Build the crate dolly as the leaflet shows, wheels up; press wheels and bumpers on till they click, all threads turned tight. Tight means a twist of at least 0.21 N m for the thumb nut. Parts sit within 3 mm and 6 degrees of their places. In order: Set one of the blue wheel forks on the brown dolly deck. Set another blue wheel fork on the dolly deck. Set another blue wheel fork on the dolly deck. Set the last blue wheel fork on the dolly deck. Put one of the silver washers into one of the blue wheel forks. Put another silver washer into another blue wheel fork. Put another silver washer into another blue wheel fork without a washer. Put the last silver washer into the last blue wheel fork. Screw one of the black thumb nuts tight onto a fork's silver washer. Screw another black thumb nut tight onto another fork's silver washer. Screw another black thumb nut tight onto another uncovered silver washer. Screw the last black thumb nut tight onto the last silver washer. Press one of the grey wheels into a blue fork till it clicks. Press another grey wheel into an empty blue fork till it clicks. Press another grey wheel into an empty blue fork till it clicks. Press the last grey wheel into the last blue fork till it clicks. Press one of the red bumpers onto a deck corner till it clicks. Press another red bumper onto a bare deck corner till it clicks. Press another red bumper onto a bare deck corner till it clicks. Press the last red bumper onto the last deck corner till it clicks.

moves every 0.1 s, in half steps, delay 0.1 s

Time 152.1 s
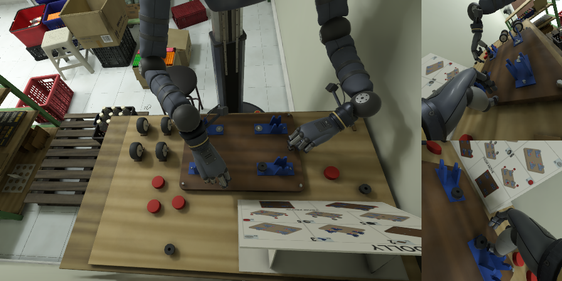C560 R489662313500600499552499414042t507520623i524577625m507577625r490540566l478539559e436627400 L554664334467594489589534529012t516466624i523440625m506440625r490460567l479461560e596624421

R529506517t506491501
R536504504t509496501 Lt494518502
R536504488t509501501
R529504477t507505501
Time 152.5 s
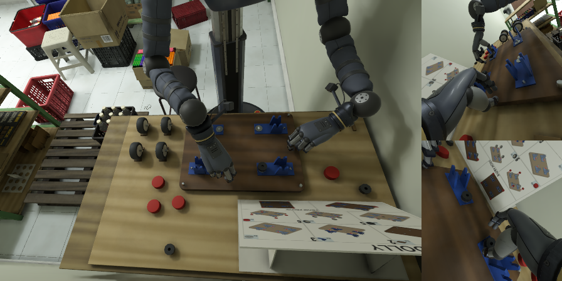C560 R496662315500600499552499415054t515508624i524577625m507577625r490540566l478539559e441629401 L554664334467594489589534529011t515466624i523440625m506440625r490460567l479461560e596624420

R513504467t503507500
R498502464t501506500 Lt494519503
R485502467t498506500
R473504473t495506500
